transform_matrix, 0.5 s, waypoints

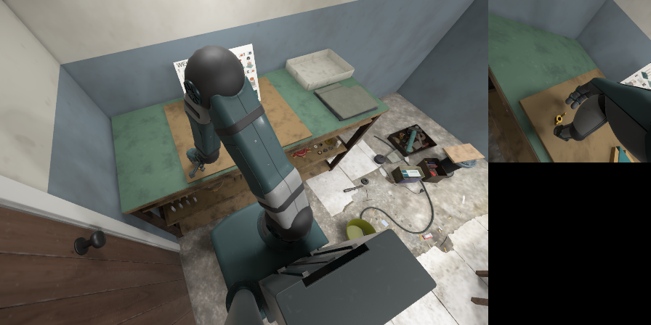R 471 167 57, 0 0 -100, 94 34 0, 50, tips 15 14 124, 21 79 126, 4 79 125. Base. Head -24 60. Camera 1 145 797, 46 -21 -86, -41 -91 0
matrix: -0.343 0.939 -0.003 0.471 0.939 0.343 0.000 0.167 0.001 -0.003 -1.000 0.057; gripper: 0.050; thumb: 0.015 0.014 0.124; index: 0.021 0.079 0.126; middle: 0.004 0.079 0.125
base: 0.000 0.000 0.000
head: -0.425 1.042

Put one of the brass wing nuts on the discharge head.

matrix: -0.318 0.948 0.002 0.482 0.948 0.318 -0.002 0.158 -0.003 0.001 -1.000 0.034; gripper: 0.033; thumb: 0.015 0.022 0.124; index: 0.021 0.071 0.126; middle: 0.004 0.072 0.125
